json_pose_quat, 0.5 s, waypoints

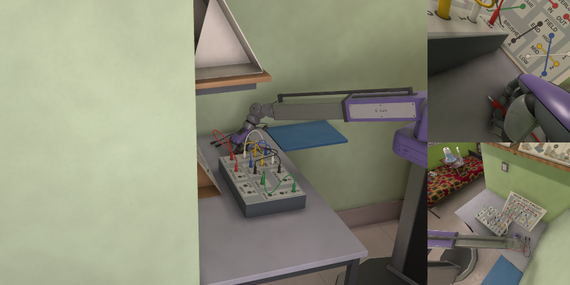R 402 -725 796, -3 1 -100, 99 -14 -3, 0, tips 18 36 104, 19 58 104, 7 31 73, -8 28 66, -17 31 57. Base. Camera 1702 817 1928, -53 -71 -47, -80 60 0
{"arm": {"position": [0.402, -0.725, 0.796], "rotation": [0.014, -0.755, -0.656, 0.009], "gripper": 0.000, "thumb": [0.018, 0.036, 0.104], "index": [0.019, 0.058, 0.104], "middle": [0.007, 0.031, 0.073], "ring": [-0.008, 0.028, 0.066], "little": [-0.017, 0.031, 0.057]}, "base": [0.000, 0.000, 0.000]}

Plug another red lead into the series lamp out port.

{"arm": {"position": [0.401, -0.727, 0.825], "thumb": [0.020, 0.055, 0.092], "index": [0.022, 0.041, 0.092], "middle": [0.007, 0.032, 0.071], "ring": [-0.008, 0.029, 0.063], "little": [-0.016, 0.031, 0.057]}}
